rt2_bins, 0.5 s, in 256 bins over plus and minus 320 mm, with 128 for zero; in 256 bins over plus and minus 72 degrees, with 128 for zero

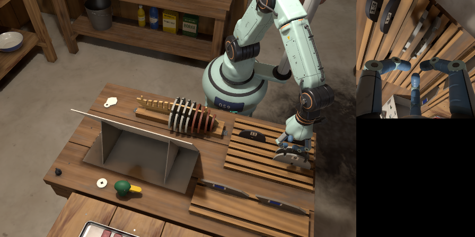R 365 254 984, 1 -1 -100, 100 5 1, 20, tips 0 -18 132, 15 9 133, -16 9 133. Base. Camera 1077 29 1882, -61 -17 -77, -29 96 2

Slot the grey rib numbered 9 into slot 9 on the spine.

0 130 141 122 128 128 124 219 128 128 128 128 128 128 128 128 128 128 128 128
